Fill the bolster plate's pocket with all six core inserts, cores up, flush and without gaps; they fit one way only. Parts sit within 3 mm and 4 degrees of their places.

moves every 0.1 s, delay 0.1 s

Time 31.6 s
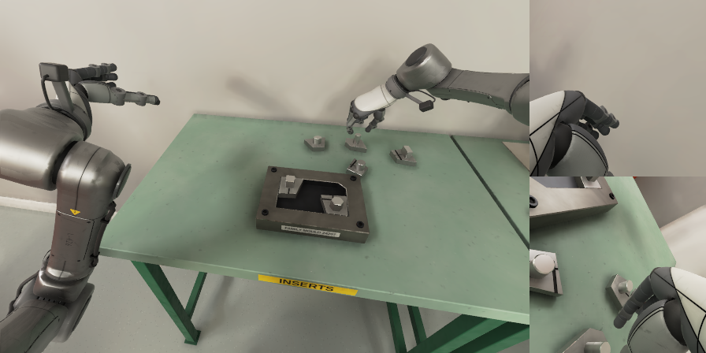C543 R575605417511593534401511501021t514525634i516577636m507547580r489544571e607542320 L438549367552523582582516444104t509510633i525388635m507387635r489387631e404623294

R502509503t501504500i500496500
R503519506t501506500i500494500
R502522506
R501516505t501505500i500494500
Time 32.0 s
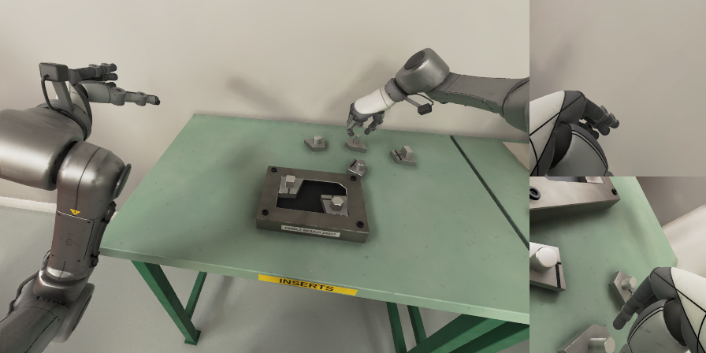C543 R576610419511593534401511501014t515530634i516573636m507547580r489544571e605547322 L438549367552523582582516444104t509510633i525388635m507387635r489387631e404623294

R500507502t501504500i501494500
Rt501504500i501494500
Rt501504500i501494500
Rt500501500i500498500
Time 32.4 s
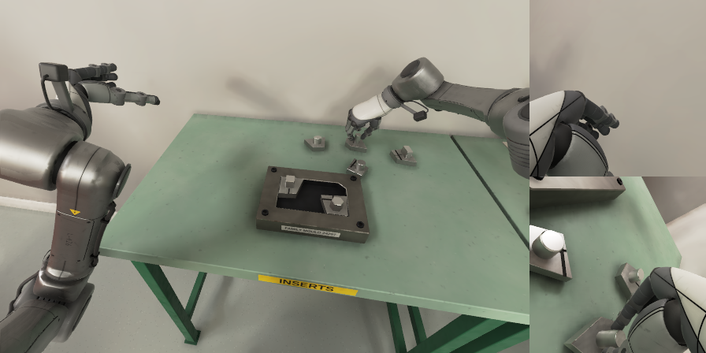C543 R577613421511593534401511501007t516534634i517568636m507547580r489544571e603550322 L438549367552523582582516444104t509510633i525388635m507387635r489387631e404623294

Rt501514495i502485494m500500499r500500499
Rt503529488i505472487m500500496r500500497
Rt505538481i507463480
Rt504537482i507465481m500500496r500500497
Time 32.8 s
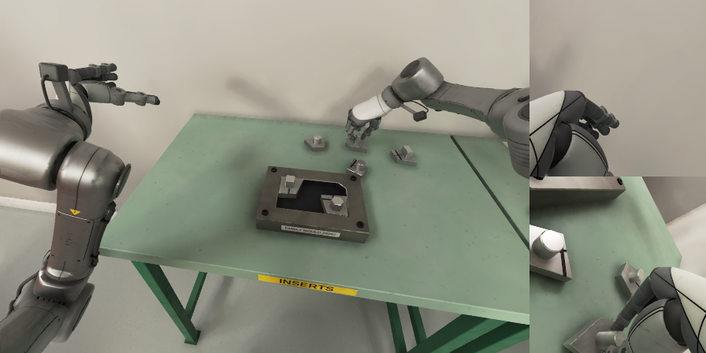C543 R577613421511593534401511501005t516535634i517565635m507547579r489544570e603550322 L438549367552523582582516444104t509510633i525388635m507387635r489387631e404623294

Rt504537482i507465481m500500497r500500497
Rt504536482i507464481m500500497r500500497
R499499498t504536483m500500497r500500497
Rt504536483m500500497r500501497
